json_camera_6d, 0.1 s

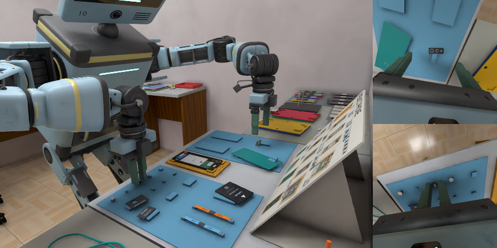R -125 142 637, 5 95 30, 61 -27 74, 16. L 258 9 835, 5 95 31, 58 -28 77, 100. Base. Camera 1098, -5 -95 -31
{"right": {"position": [-0.125, 0.142, 0.637], "rotation": [-0.787, -0.147, 0.599, 0.614, -0.271, 0.741], "gripper": 0.016}, "left": {"position": [0.258, 0.009, 0.835], "rotation": [-0.815, -0.141, 0.561, 0.577, -0.276, 0.769], "gripper": 0.100}, "base": [0.000, 0.000, 0.000]}

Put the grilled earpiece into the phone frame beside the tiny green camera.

{"right": {"position": [-0.125, 0.142, 0.636], "rotation": [-0.782, -0.150, 0.605, 0.621, -0.269, 0.736], "gripper": 0.007}, "left": {"position": [0.258, 0.009, 0.835], "rotation": [-0.815, -0.140, 0.562, 0.577, -0.276, 0.769], "gripper": 0.100}, "base": [0.000, 0.000, 0.000]}
